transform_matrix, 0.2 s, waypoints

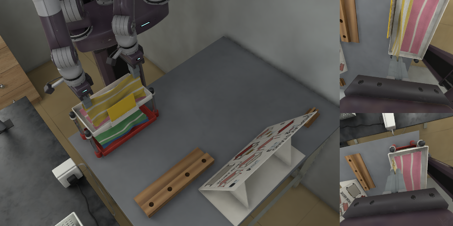R 367 -300 310, 0 0 -100, -99 -13 0, 3. L 337 -87 307, 0 0 -100, -99 -14 0, 3. Base. Camera 1125 -355 1122, -54 27 -80, 53 84 -8
right matrix: 0.129 -0.992 0.003 0.367 -0.992 -0.129 -0.002 -0.300 0.002 -0.002 -1.000 0.310; gripper: 0.003
left matrix: 0.138 -0.990 -0.002 0.337 -0.990 -0.138 0.003 -0.087 -0.003 0.002 -1.000 0.307; gripper: 0.003
base: 0.000 0.000 0.000

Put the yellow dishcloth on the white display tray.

right matrix: 0.129 -0.992 0.006 0.368 -0.992 -0.129 -0.002 -0.300 0.003 -0.005 -1.000 0.297; gripper: 0.001
left matrix: 0.138 -0.990 -0.001 0.336 -0.990 -0.138 0.002 -0.087 -0.002 0.000 -1.000 0.294; gripper: 0.000
